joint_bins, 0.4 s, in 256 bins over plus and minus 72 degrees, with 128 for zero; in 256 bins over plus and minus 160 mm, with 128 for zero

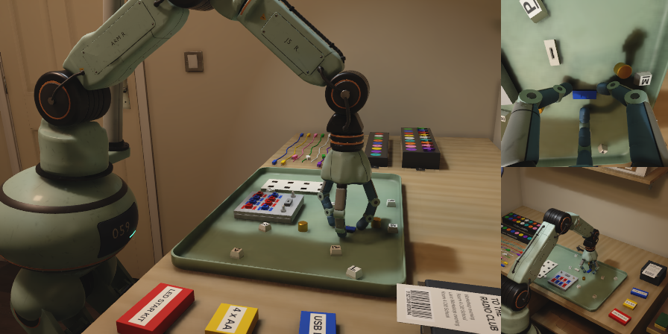R joints -1 41 83 0 47 36, 563 4 19, 1 0 -100, 82 -57 1, 44, tips 0 -30 147, 26 15 147, -26 15 146. Torso joints 258. Base. Camera 644 -768 352, -32 91 -27, 95 32 -4

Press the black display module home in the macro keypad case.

127 126 126 128 132 129 81 128 128 128 128 128 128 128 128 128 128 128 128 128
